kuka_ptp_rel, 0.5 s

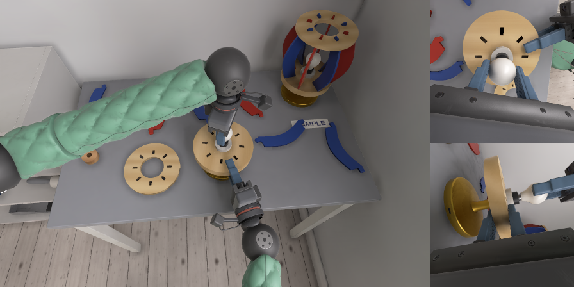R joints 1 7 -30 91 100 -22 -4, 685 117 88, 62 78 0, 0 0 100, 22. L joints 30 28 -40 101 41 -106 146, 726 165 162, 0 0 -100, -97 -24 1, 44. Torso joints 886. Base. Camera 425 -6 697, 42 28 -86, 55 -84 0

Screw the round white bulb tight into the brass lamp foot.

R: PTP_REL {A1 -0.05, A2 -0.13, A3 0.13, A4 -0.18, A5 0.19, A6 -0.15, A7 -0.35}
R: GRIP(0.1)
L: PTP_REL {A1 3.46, A2 3.16, A3 -5.81, A4 -0.19, A5 4.44, A6 3.33, A7 -23.37}
L: GRIP(41.9)
SET_torso({t1 1.3})
